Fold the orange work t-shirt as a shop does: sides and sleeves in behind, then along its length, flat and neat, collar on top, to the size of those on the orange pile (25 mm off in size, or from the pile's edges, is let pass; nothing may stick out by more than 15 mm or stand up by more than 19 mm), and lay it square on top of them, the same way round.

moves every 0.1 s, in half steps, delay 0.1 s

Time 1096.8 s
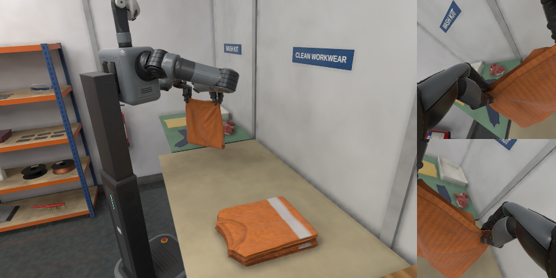C521 R505595638507599512549486586003t514533625i524551625m506554626r487548621e516543524 L460594664507599511450513414001t517466624i524449625m506448625r487452621e362564672

hold
hold
R500498500
hold
hold
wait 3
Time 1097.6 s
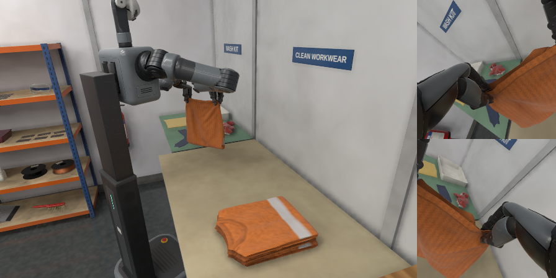C521 R505595638507599512549486586003t514533625i524551625m506554626r487548621e516543524 L460594664507599511451513414001t517466624i524449625m506448625r487452621e362564672

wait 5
B500500497
B499500492
B499500486
B499500480
B498500474
R501500497 B498500469
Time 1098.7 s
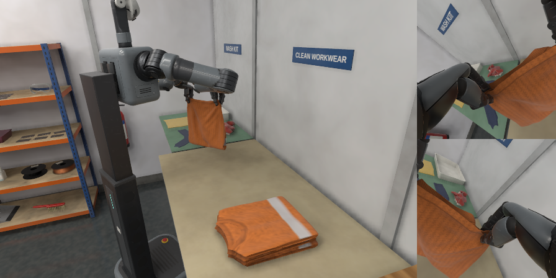C521 R508595632507599512553486584003t514533625i524551625m506554626r487548621e513543516 L465594660507599511447513416001t517466624i524449625m506448625r487452621e368564673

L501498497 B498500465
B497500461
R499498498500502500500 B496500457
B496500452
B496500447
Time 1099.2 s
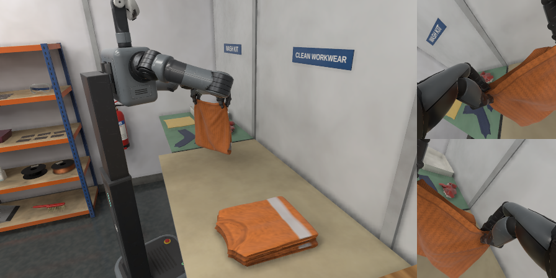C521 R516595616509599511564486576003t514533625i524551625m506554626r487548621e507543502 L476594649508599510436513424001t517466624i524449625m506448625r487452621e381564674

B496500443
R501500497 B496500439
L501500497 B496500435
B495500431
B494500428
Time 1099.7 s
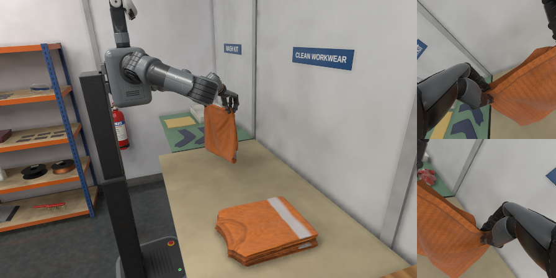C521 R524595586511599508579486560003t514533625i524551625m506554626r487548621e490543477 L493594627510599508421513440001t517466624i524449625m506448625r487452621e405564673

B494500426
B495500423
L497498499499502498500 B494501420
B494501417
L500500500500500500500 B494501416
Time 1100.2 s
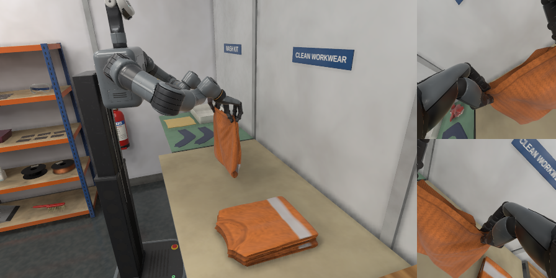C521 R524595546513599505593486535003t513533625i524551625m506554626r487548621e461543451 L506593594513599504407514465001t517466624i524449625m506448625r487452621e434564663

B494501415
B494501414
R497498499 B494501414
B493501413
B493501413
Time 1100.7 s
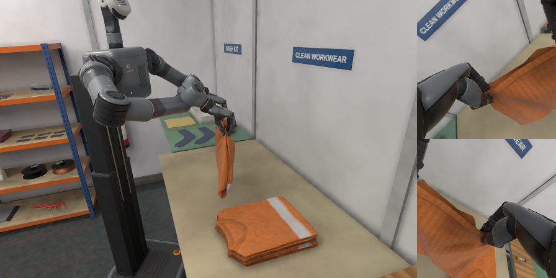C521 R509595499514599500599486501002t513533625i524551625m506554626r487548621e412543431 L509594551513599500401513499001t517466624i524449625m506448625r487452621e468564637

B494501414
B494501415
B494501416
B494501417
B494501419
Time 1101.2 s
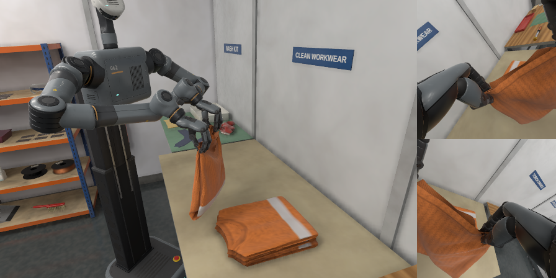C521 R484595466513599496595486472002t513534625i524551625m506554626r487548621e376543429 L499594516513599496405514528001t517466624i524449625m506448625r487452621e484564614

B494501421
L499498503 B495501423
B495501426
B495501429
B495501433
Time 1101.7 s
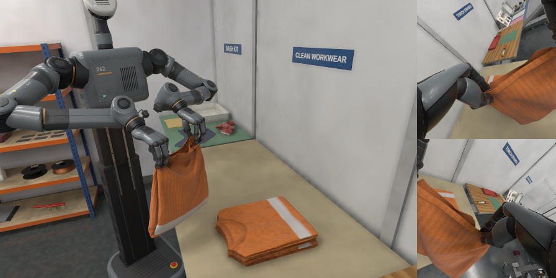C521 R451595442512599493582486445002t513534625i524551625m506554626r487548621e336543438 L479593485511599492417514555001t517466624i524449625m506448625r487452621e494564583

R501500502 B496501436
B496501440
B496501443
R501498502 L501500502 B496501448
B497501452
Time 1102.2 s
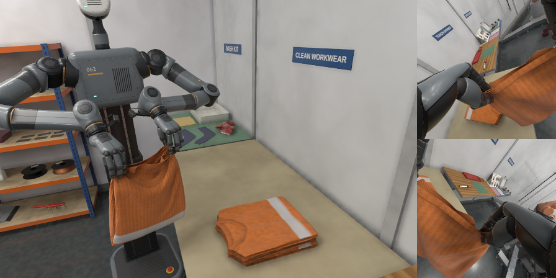C521 R419595430509599490567486427002t513534625i524550625m506554626r487548621e308543454 L458594465509599490433514573001t517466624i524449625m506448625r487452621e495564557

B497501457
B498501461
R502500499 B498501466
R502500499 L503498501 B498501471
B498501476
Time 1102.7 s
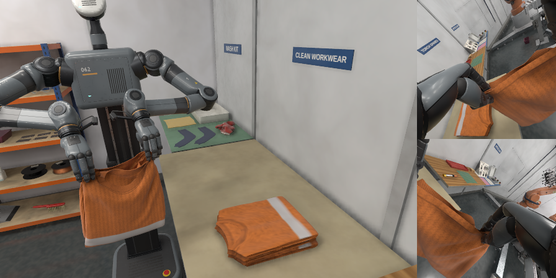C521 R397595426508599489554486417002t513534624i524550625m506554626r487548621e291543468 L441594455507599488445514583001t517466624i524449625m506448625r487452621e492564539

B499501481
L501500502 B500501487
R503500501 L503500501 B500501492
hold
B506501499
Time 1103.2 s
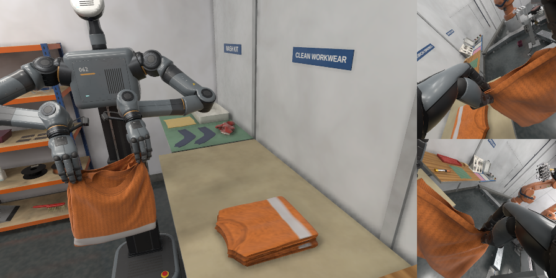C521 R389595426507599488549486414002t513534624i524550625m506554626r487548621e285543474 L434593452507599488451514586001t517466624i524449625m506448625r487452621e490564533

B516501500
R503500497 B527501497
B536500492
B544500490
B552499490
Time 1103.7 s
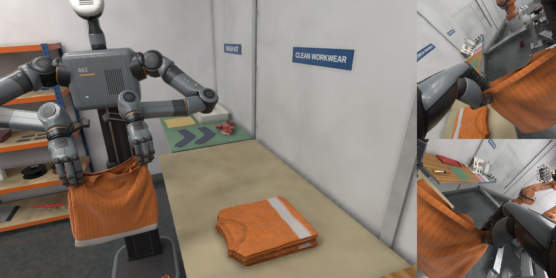C521 R393594417507599488550486415002t513534624i524550625m506554626r487548621e289543462 L438593443507599488450514585001t517466624i524449625m506448625r487452621e493564524

B557499491
B560499492
B562498494
B563498494
B561498496
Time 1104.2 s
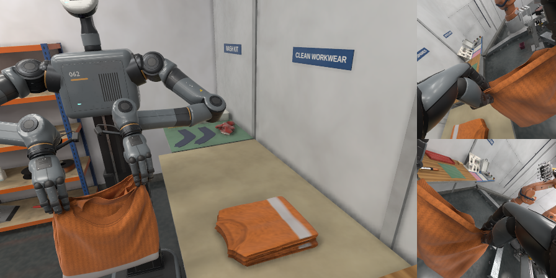C521 R399595385507599488549486414002t513534624i524550625m506554626r487548621e295543433 L444593411506599488451514586001t517466624i524449625m506448625r487452621e500564493

B557498498
B551498498
B544498500
B536499502
B527499503
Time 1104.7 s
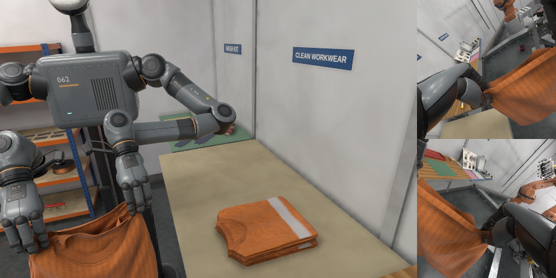C521 R403596355507599489548487413002t513534624i524550625m506554626r487548621e300543405 L448594380506599488452513587001t517466624i524449625m506448625r487452621e506564462

B516499503
hold
B501499506
B502499512
B503499521
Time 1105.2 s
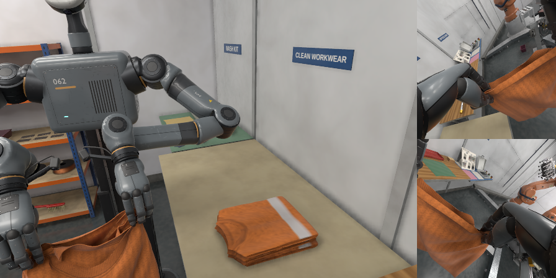C521 R406595348507599488549487414002t513534624i524550625m506554626r487548621e302543396 L451594373506599488451513586001t517466624i524449625m506448625r487452621e508564455

L503502497 B504499529
B505499536
L506502498500498500500 B507499543
R503498503500498500500 B508499549
B509499556
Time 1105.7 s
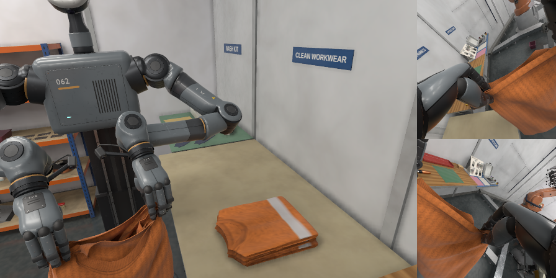C521 R424595348508599489560486421002t513534625i524550625m506554626r487548621e317543381 L466594379508599489440514579001t517466624i524449625m506448625r487452621e512564469

B510499562
B510499569
R504502499 L502500499 B511500574
B512500579
B513500582
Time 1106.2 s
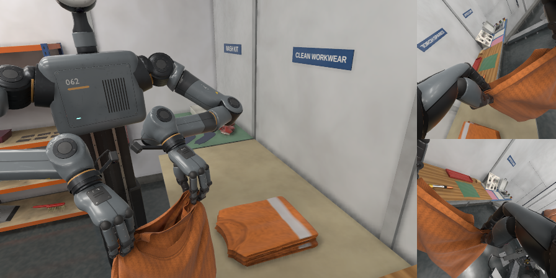C521 R458595355511599492577486438002t513534625i524551625m506554626r487548621e348543360 L491594395511599491423514562001t517466624i524449625m506448625r487452621e514564494

L501498504 B513500585
B514500587
B514500589
B514500590
B514500590
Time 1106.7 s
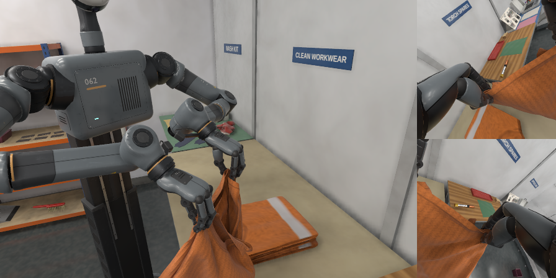C521 R493595371513599495591486461002t514534625i524551625m506554626r487548621e381543347 L514593419513599494409514539001t517466624i524449625m506448625r487452621e510564518

B514500588
B514500587
B513500584
B513500581
B512500577
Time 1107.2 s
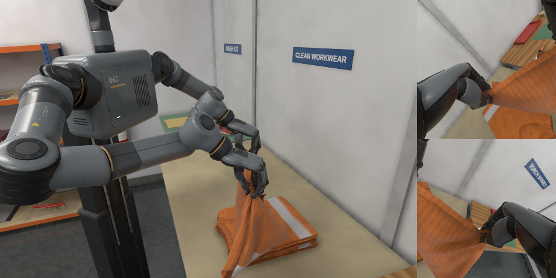C521 R528595404514599499599486493002t514534625i524551625m506554626r487548621e435543345 L532594456514599499401514506001t516466624i524449625m506448625r487452621e494564550

B512500572
L497500499 B511500566
R497498499 B510500560
B508500554
B507500545
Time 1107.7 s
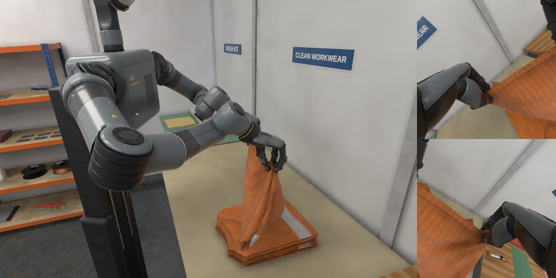C521 R544595430513599502598486515002t515534625i524551625m506554626r487548621e462543351 L537594482514599502402514485001t516466624i524449625m506448625r487452621e481564563

R497498499 L497498499 B506500537
B505499529
B504499521
R499500496 B503499512
L500498496
